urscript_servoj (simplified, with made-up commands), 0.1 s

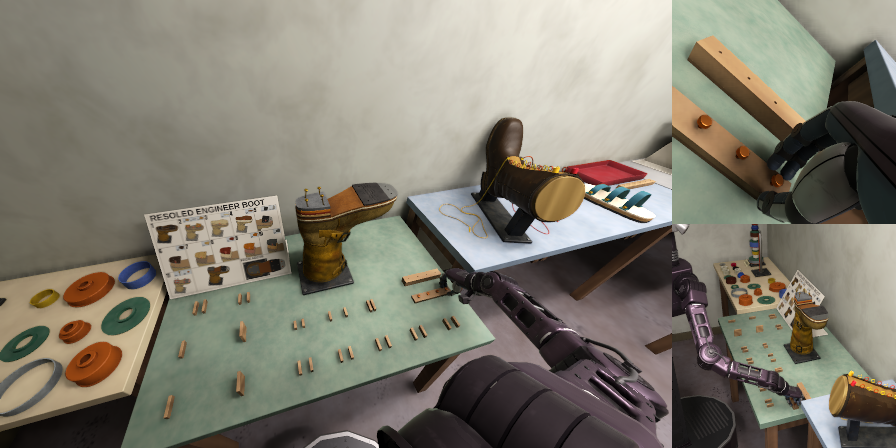R joints -28 54 22 69 84 -32 -32, 311 -584 22, 7 -2 -100, 96 -26 7, 17, tips 13 24 105, 20 54 106, 5 54 105, -8 34 55, -18 33 50. Torso joints 632. Base. Camera 123 -45 683, 66 -38 -65, -50 -87 0
servoj([-0.4827, 0.9344, 0.3811, 1.1982, 1.4679, -0.5514, -0.5519])
rq_move(200)
set_thumb([0.013, 0.024, 0.105])
set_index([0.020, 0.054, 0.106])
set_middle([0.005, 0.054, 0.105])
set_ring([-0.008, 0.034, 0.055])
set_little([-0.018, 0.033, 0.050])
set_torso([0.632])
set_base([0.000, 0.000, 0.0000])

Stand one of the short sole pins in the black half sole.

servoj([-0.4688, 0.9361, 0.3749, 1.1844, 1.4732, -0.5570, -0.5618])
set_index([0.020, 0.054, 0.105])
set_middle([0.005, 0.054, 0.106])
set_little([-0.018, 0.033, 0.049])
set_base([0.000, 0.000, -0.0003])
